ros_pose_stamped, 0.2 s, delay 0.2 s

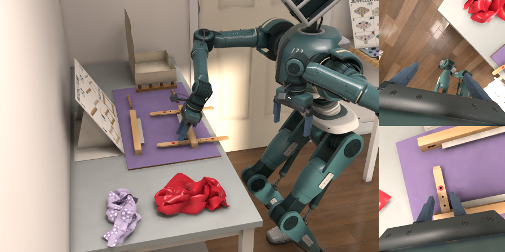R 551 -44 59, 42 -8 -91, -18 -98 0, 38. L 298 337 247, -1 0 -100, 34 -94 0, 110. Base. Camera 1022 1428 971, -28 -82 -49, -94 34 -2
right_pose: {position: {x: 0.5510, y: -0.0437, z: 0.0590}, orientation: {x: 0.972, y: -0.087, z: 0.216, w: 0.022}}
right_gripper: {position: 0.0377}
left_pose: {position: {x: 0.2979, y: 0.3367, z: 0.2468}, orientation: {x: -0.985, y: -0.175, z: 0.003, w: 0.001}}
left_gripper: {position: 0.1100}
base: {forward: 0.0000, left: 0.0000, turn_left: 0.000}

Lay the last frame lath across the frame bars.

right_pose: {position: {x: 0.5504, y: -0.0445, z: 0.0549}, orientation: {x: 0.972, y: -0.087, z: 0.216, w: 0.022}}
left_pose: {position: {x: 0.2980, y: 0.3369, z: 0.2466}, orientation: {x: -0.985, y: -0.175, z: 0.003, w: 0.001}}
base: {forward: -0.0003, left: -0.0001, turn_left: 0.000}
